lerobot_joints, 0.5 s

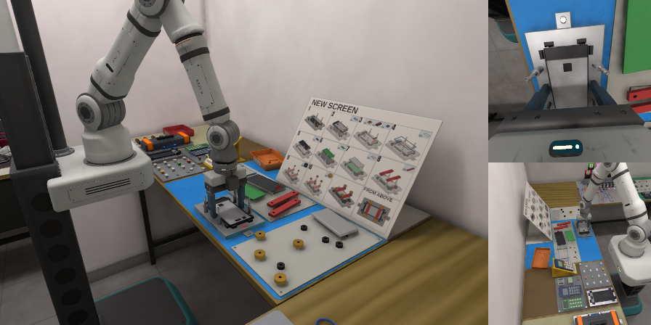R joints 57 37 124 1 19 32, 293 -360 847, 0 1 -100, 100 0 0, 82. Torso joints 543. Base. Camera -90 -1068 1305, 49 79 -37, 84 -54 -3
{"j1.pos": 57.3, "j2.pos": 37.4, "j3.pos": 123.6, "j4.pos": 0.8, "j5.pos": 19.1, "j6.pos": 31.9, "grip.pos": 74, "t1.pos": 543.3, "forward.pos": 0.0, "left.pos": 0.0, "turn_left.pos": 0.0}

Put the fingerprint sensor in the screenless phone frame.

{"j1.pos": 55.3, "j2.pos": 28.6, "j3.pos": 125.1, "j4.pos": 0.6, "j5.pos": 26.5, "j6.pos": 34.1, "grip.pos": 38, "t1.pos": 543.2, "forward.pos": 0.1, "left.pos": 0.0, "turn_left.pos": 0.0}
